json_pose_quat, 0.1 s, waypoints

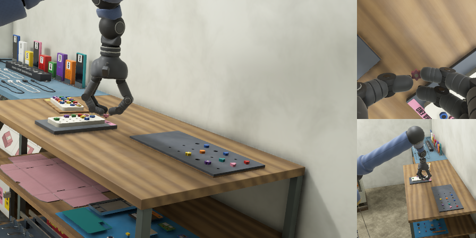R 581 -609 67, 0 0 -100, 27 96 0, 6, tips 0 -17 159, 15 14 160, -15 10 159. Base. Camera -1001 -502 429, 95 -20 -22, -18 -98 9
{"arm": {"position": [0.581, -0.609, 0.067], "rotation": [0.000, 0.135, 0.991, 0.000], "gripper": 0.006, "thumb": [0.000, -0.017, 0.159], "index": [0.015, 0.014, 0.160], "middle": [-0.015, 0.010, 0.159]}, "base": [0.000, 0.000, 0.000]}

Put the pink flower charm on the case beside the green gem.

{"arm": {"position": [0.603, -0.588, 0.067], "rotation": [0.003, 0.155, 0.988, 0.001], "gripper": 0.005, "thumb": [0.000, -0.016, 0.158], "index": [0.015, 0.013, 0.160], "middle": [-0.015, 0.011, 0.159]}}
